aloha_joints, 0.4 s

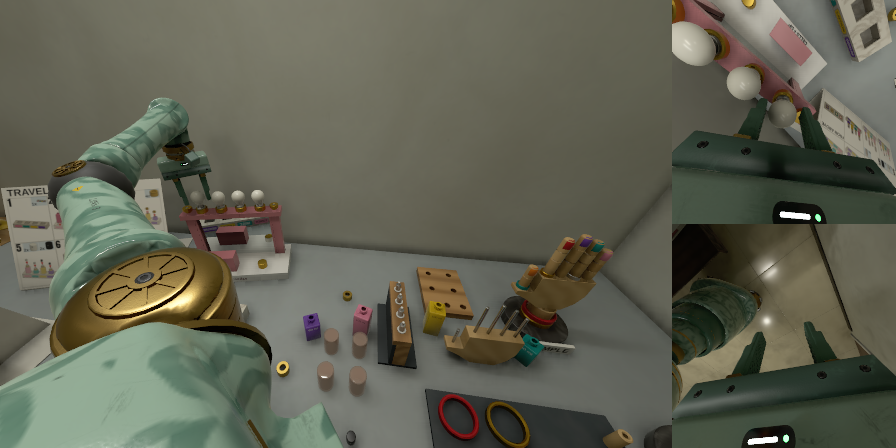R joints 61 89 -61 132 116 -102 44, 331 -377 144, -1 0 -100, 51 -86 0, 54. L joints 96 110 -74 52 127 -126 -104, 111 802 243, 0 0 -100, -100 -2 0, 46. Torso joints 310. Base. Head 58 34. Camera 124 75 564, 44 70 -56, 85 -53 0
[1.667, 1.929, -1.297, 0.909, 2.218, -2.197, -1.808, 0.42, 1.064, 1.555, -1.057, 2.310, 2.032, -1.784, 0.773, 0.50, 0.310, 0.000, 0.000, 0.000, 1.011, 0.594]

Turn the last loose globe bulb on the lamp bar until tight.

[1.501, 1.955, -1.282, 0.919, 2.295, -2.082, -0.934, 0.42, 1.064, 1.556, -1.057, 2.309, 2.032, -1.783, 0.772, 0.50, 0.310, 0.000, 0.000, 0.000, 1.008, 0.595]
